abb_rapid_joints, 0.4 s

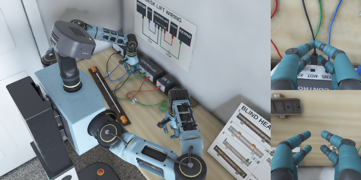R joints 114 74 -109 133 97 -88 -32, 355 -249 193, 0 0 -100, 0 100 0, 20, tips 19 -18 131, 19 18 131, -19 18 131, -19 -18 131. L joints 92 47 -114 78 -81 69 122, 533 296 53, -3 -3 -100, -6 100 -2, 0, tips 19 3 131, 19 -6 133, -19 -16 131, -19 9 131. Torso joints 659. Base. Camera -169 -679 1142, 42 55 -72, 80 -60 0
T_ROB_R: MoveAbsJ [113.7,74.1,-109.1,133.5,96.9,-88.2,-31.9], vmax, fine, tool0;
T_ROB_R: g_MoveTo 19.5;
T_ROB_R: Set_thumb [18.5,-17.8,131.0];
T_ROB_R: Set_index [18.6,17.9,131.1];
T_ROB_R: Set_middle [-18.6,18.3,131.1];
T_ROB_R: Set_ring [-18.6,-17.7,131.1];
T_ROB_L: MoveAbsJ [92.0,46.9,-113.8,78.1,-81.4,69.2,122.1], vmax, fine, tool0;
T_ROB_L: g_MoveTo 0.0;
T_ROB_L: Set_thumb [19.1,3.4,130.6];
T_ROB_L: Set_index [18.6,-5.7,132.5];
T_ROB_L: Set_middle [-18.6,-16.1,131.1];
T_ROB_L: Set_ring [-18.6,9.2,131.1];
Set_torso [659.4];
Set_base [0.0,0.0,0.0];

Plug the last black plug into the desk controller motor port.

T_ROB_R: g_MoveTo 19.8;
T_ROB_R: Set_index [18.6,17.7,131.5];
T_ROB_R: Set_middle [-18.6,17.4,131.5];
T_ROB_R: Set_ring [-18.6,-17.4,131.3];
T_ROB_L: MoveAbsJ [90.9,45.6,-114.0,76.7,-82.0,68.1,122.2], vmax, fine, tool0;
T_ROB_L: g_MoveTo 0.3;
T_ROB_L: Set_thumb [18.9,-19.4,115.5];
T_ROB_L: Set_index [18.6,32.2,102.6];
T_ROB_L: Set_middle [-18.6,22.6,107.3];
T_ROB_L: Set_ring [-18.6,-26.8,106.0];
Set_base [0.1,0.0,0.0];
